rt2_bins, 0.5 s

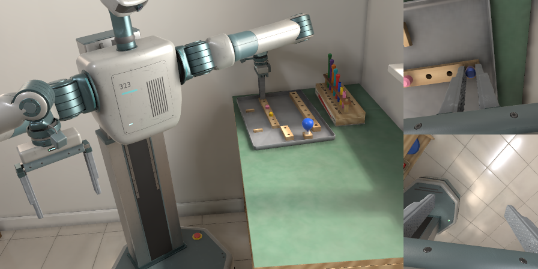R 413 -343 288, 0 0 -100, 0 -100 0, 128. L -180 718 33, 0 0 -100, -88 47 0, 18. Base. Camera 1252 -414 833, -78 42 -48, 52 84 -12

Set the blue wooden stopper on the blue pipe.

0 128 128 128 128 128 128 0 137 132 159 128 128 107 255 128 128 128
